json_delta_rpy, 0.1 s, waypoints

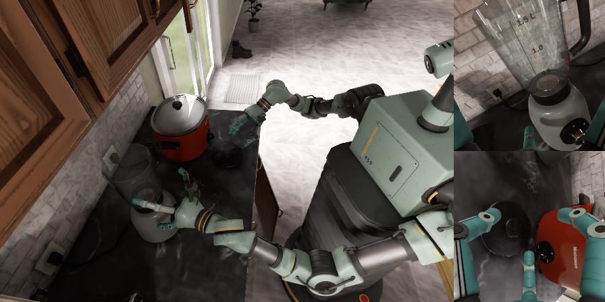R 443 -380 1051, 76 29 -58, 57 -73 39, 86, tips 0 -51 147, 44 25 147, -44 25 147. L 754 -78 1163, 76 -65 0, -64 -76 11, 142, tips 0 106 129, 91 -53 132, -91 -53 132. Camera 601 347 1781, -10 -66 -74, -98 21 -6

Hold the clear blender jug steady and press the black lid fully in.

{"right": {"position": {"x": 10.3, "y": -5.3, "z": -35.8}, "rotation": {"roll": -1.1, "pitch": -0.9, "yaw": -2.4}, "grip": 0.61, "thumb": {"thumb_x": 0.0, "thumb_y": -0.4, "thumb_z": 0.0}, "index": {"index_x": 0.4, "index_y": 0.1, "index_z": 0.0}, "middle": {"middle_x": -0.7, "middle_y": -0.1, "middle_z": 0.0}}, "left": {"position": {"x": 0.2, "y": 0.4, "z": 0.5}, "rotation": {"roll": 0.0, "pitch": 0.1, "yaw": 0.1}, "thumb": {"thumb_x": 0.0, "thumb_y": 0.2, "thumb_z": 1.0}, "index": {"index_x": 1.1, "index_y": -0.6, "index_z": -1.1}, "middle": {"middle_x": -1.1, "middle_y": -0.6, "middle_z": -1.1}}}
